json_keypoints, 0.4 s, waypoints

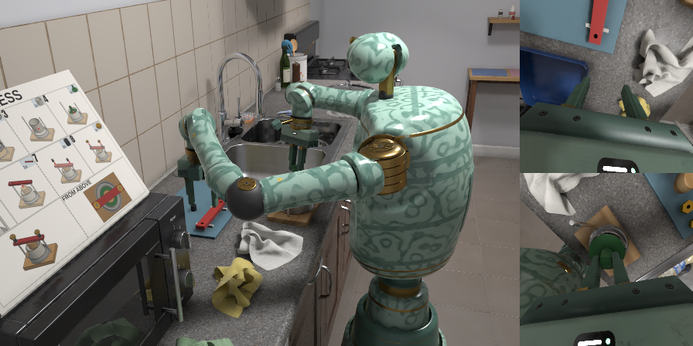R 322 -54 150, 9 15 -99, 85 -53 -1, 21. L 527 193 140, 1 1 -100, -100 5 -1, 57. Base. Camera 59 1314 726, 24 -89 -39, -97 -25 -4
{"right": {"points": [311.3, -71.7, 267.8, 304.3, -43.1, 149.7, 338.9, -64.8, 149.4]}, "left": {"points": [525.7, 192.4, 260.2, 488.3, 195.1, 139.9, 565.0, 191.2, 140.5]}, "base": [0.0, 0.0, 0.000]}

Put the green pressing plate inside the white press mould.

{"right": {"points": [311.6, -72.6, 260.5, 313.3, -49.4, 142.3, 330.5, -60.2, 142.2]}, "left": {"points": [525.7, 192.5, 260.1, 488.3, 195.2, 139.9, 565.0, 191.3, 140.4]}, "base": [-0.2, 0.0, 0.000]}
